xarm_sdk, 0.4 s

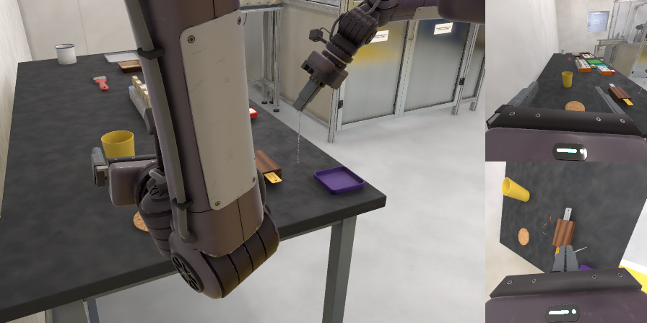R 488 -31 1002, 32 48 -82, 11 -88 -47, 2. L 355 427 1076, 96 -26 -11, -27 -96 -12, 110. Camera -158 645 1344, 70 -54 -47, -62 -78 -2
right.set_servo_cartesian([487.7, -31.4, 1002.2, -150.3, -19.3, -3.5])
right.set_gripper_position(17)
left.set_servo_cartesian([354.5, 427.5, 1076.2, -131.6, -80.7, -63.8])
left.set_gripper_position(850)

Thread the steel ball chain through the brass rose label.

right.set_servo_cartesian([475.0, 2.9, 1023.7, -150.3, -19.3, -3.5])
right.set_gripper_position(46)
left.set_servo_cartesian([354.5, 427.6, 1076.2, -131.5, -80.7, -63.8])
